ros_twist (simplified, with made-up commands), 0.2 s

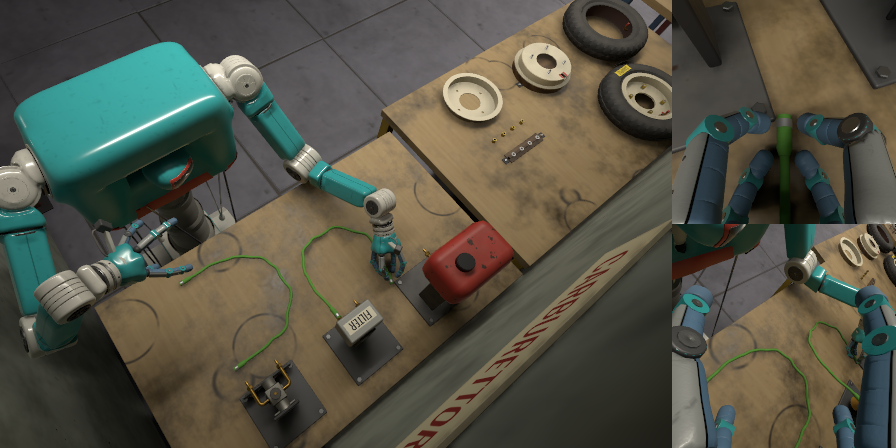R 320 -93 308, -24 79 -56, 97 23 -8, 126, tips 0 -73 123, 72 0 123, 0 72 123, -72 0 123. L 618 373 22, 69 -25 -68, 22 -82 53, 31, tips 0 23 123, 23 0 123, 0 -21 123, -22 0 123. Base. Camera 756 -68 1164, -28 32 -90, 61 79 9

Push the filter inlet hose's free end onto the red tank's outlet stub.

right_twist: {linear: {x: 0.000, y: 0.000, z: 0.000}, angular: {x: 0.00, y: 0.00, z: 0.00}}
right_gripper: {position: 0.126}
right_thumb: {thumb_x: 0.000, thumb_y: 0.000, thumb_z: 0.000}
right_index: {index_x: 0.000, index_y: 0.000, index_z: 0.000}
right_middle: {middle_x: 0.000, middle_y: 0.000, middle_z: 0.000}
right_ring: {ring_x: 0.000, ring_y: 0.000, ring_z: 0.000}
left_twist: {linear: {x: 0.000, y: 0.000, z: 0.025}, angular: {x: 0.00, y: 0.00, z: 0.00}}
left_gripper: {position: 0.032}
left_thumb: {thumb_x: 0.000, thumb_y: 0.000, thumb_z: 0.000}
left_index: {index_x: 0.000, index_y: 0.000, index_z: 0.000}
left_middle: {middle_x: 0.000, middle_y: 0.000, middle_z: 0.000}
left_ring: {ring_x: 0.000, ring_y: 0.000, ring_z: 0.000}
cmd_vel: {linear: {x: 0.000, y: 0.000}, angular: {z: 0.00}}
